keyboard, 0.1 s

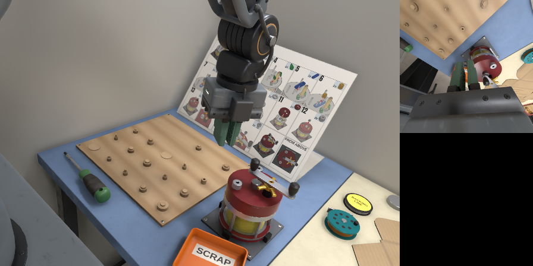R 92 298 488, 0 100 0, 97 0 25, 9. Base. Camera 455, 8 52 85, 99 -15 0

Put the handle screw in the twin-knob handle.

> d10 r3 s8 q4 x2
